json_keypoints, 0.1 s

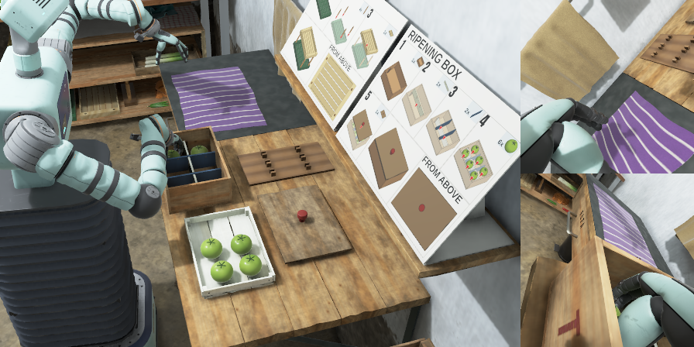R 370 119 35, 0 0 -100, 54 84 0, 50, tips 12 4 105, 18 68 105, 4 67 105. L 395 364 257, 0 -1 -100, -100 -9 0, 81, tips 12 8 104, 18 -87 105, 3 -87 106. Base. Camera 438 -1366 1149, 12 77 -63, 99 -15 0
{"right": {"points": [370.0, 119.0, 155.3, 350.9, 89.4, 35.3, 389.0, 148.5, 35.2], "thumb": [12.3, 4.1, 104.7], "index": [18.0, 67.8, 105.0], "middle": [3.7, 66.5, 105.4]}, "left": {"points": [394.9, 365.4, 377.2, 345.4, 359.6, 257.0, 445.6, 369.1, 257.4], "thumb": [12.5, 7.5, 103.8], "index": [17.5, -86.5, 105.1], "middle": [2.9, -87.0, 105.5]}, "base": [0.0, 0.0, 0.000]}

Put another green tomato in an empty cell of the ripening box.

{"right": {"points": [370.6, 117.9, 155.7, 355.5, 94.5, 35.7, 385.7, 141.3, 35.7], "thumb": [12.6, 12.0, 104.7], "index": [17.9, 63.3, 104.7], "middle": [3.7, 63.9, 105.2]}, "left": {"points": [394.9, 365.3, 377.2, 345.4, 359.5, 257.0, 445.5, 368.9, 257.4], "index": [17.5, -86.5, 105.3], "middle": [3.0, -87.1, 105.5]}, "base": [0.1, 0.2, 0.000]}
